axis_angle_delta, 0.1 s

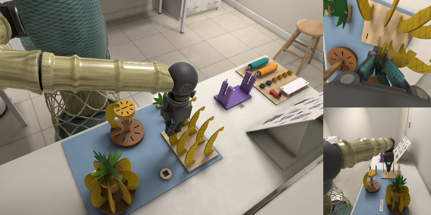R 665 278 129, 0 -1 -100, 98 18 0, 2. Camera 1047 52 760, -59 27 -76, 36 93 5

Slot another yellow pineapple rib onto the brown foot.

position: 0.0 0.0 1.1; rotation: 0.69 -0.62 -0.37 0.1; gripper: 0.0
